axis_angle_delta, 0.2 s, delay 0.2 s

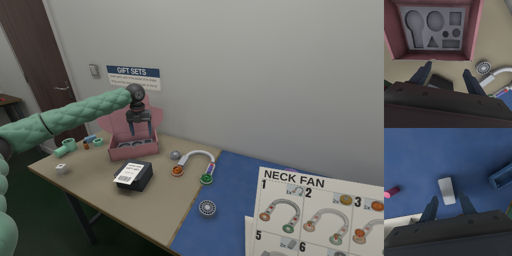R 684 -469 48, 0 0 -100, 14 -99 0, 49. L 719 558 148, 0 0 -100, 45 -89 0, 76. Base. Camera 145 36 552, 82 34 -46, 38 -92 0

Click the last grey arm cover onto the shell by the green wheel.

right position: 0.2 0.2 -2.9; rotation: 0.31 -0.95 -0.05 0.4; gripper: 4.0
